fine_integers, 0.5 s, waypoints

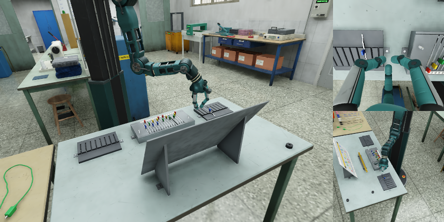R 453 -6 895, 1 0 -100, -98 -22 -1, 14, tips 0 -15 152, 14 8 153, -13 8 152. Base. Camera 568 -937 1375, -28 83 -48, 96 28 -6
45288,-569,89454,-24499,19621,-163,1449,0,-1544,15226,1362,787,15255,-1340,773,15244,0,0,0

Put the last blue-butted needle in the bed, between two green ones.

51248,4079,87609,-24410,19735,-29,1475,0,-1522,15203,1322,748,15178,-1335,755,15257,11,1,1
